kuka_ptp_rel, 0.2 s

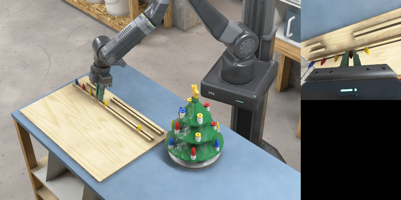R joints 39 48 75 2 46 -9, 492 -428 41, 17 -10 -98, 52 85 0, 12. Torso joints 479. Base. Camera 1756 582 1298, -67 -41 -63, -49 87 -4

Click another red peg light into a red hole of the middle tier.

PTP_REL {A1 -0.11, A2 -1.35, A3 -0.39, A4 -0.09, A5 1.72, A6 0.21}
GRIP(0.0)
